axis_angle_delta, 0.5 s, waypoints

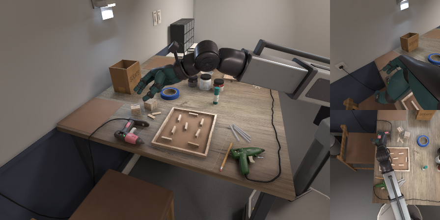R 774 -337 262, 80 11 -59, 6 -99 -10, 60, tips 15 10 122, 24 85 123, 6 85 123, -9 31 78, -18 32 70. Camera 890 181 549, -29 -77 -56, -92 38 -5

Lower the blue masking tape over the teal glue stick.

position: -8.1 -17.8 -3.9; rotation: -0.09 0.50 -0.86 29.1; gripper: 6.1; thumb: 0.0 0.0 0.0; index: 0.0 0.0 0.0; middle: 0.0 0.0 0.0; ring: 0.0 0.0 -0.1; little: 0.1 0.0 0.0
